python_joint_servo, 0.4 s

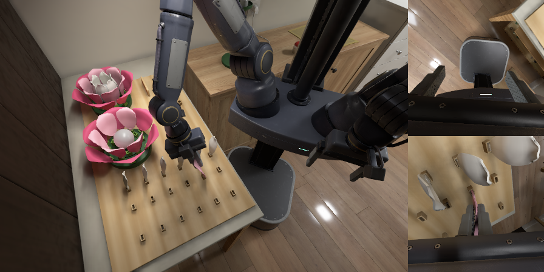R joints 19 26 -5 117 11 38 116, 375 -255 102, 2 41 -91, -53 78 33, 6. L joints -32 14 -2 127 -22 51 45, 302 101 203, 0 0 -100, 0 -100 0, 100. Torso joints 570. Base. Camera 666 -121 684, -55 -22 -80, -39 92 2
right.servo_j([0.332, 0.454, -0.091, 2.043, 0.186, 0.659, 2.022])
right.gripper.move(0.006)
left.servo_j([-0.552, 0.248, -0.038, 2.222, -0.382, 0.889, 0.791])
left.gripper.move(0.100)
torso.move(0.570)
base.move(0.000, 0.000, 0.000)

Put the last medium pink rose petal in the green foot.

right.servo_j([0.253, 0.304, -0.097, 2.026, 0.082, 0.807, 2.003])
